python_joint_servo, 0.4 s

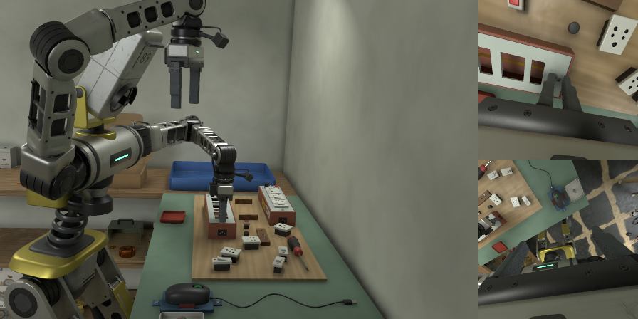R joints 161 21 -118 78 -28 109 -129, 323 -110 1292, 0 0 -100, 0 -100 0, 110. L joints 97 78 -105 131 -94 83 -107, 319 293 881, 0 0 -100, 34 -94 0, 14. Torso joints 368. Base. Camera 660 -1086 1390, -20 95 -22, 97 22 5
right.servo_j([2.818, 0.363, -2.056, 1.362, -0.483, 1.908, -2.248])
right.gripper.move(0.110)
left.servo_j([1.692, 1.360, -1.827, 2.283, -1.639, 1.450, -1.868])
left.gripper.move(0.014)
torso.move(0.368)
base.move(0.000, 0.000, 0.000)

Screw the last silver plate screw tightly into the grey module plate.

right.servo_j([2.817, 0.362, -2.054, 1.358, -0.483, 1.911, -2.248])
left.servo_j([1.711, 1.363, -1.846, 2.285, -1.637, 1.446, -0.901])
torso.move(0.367)
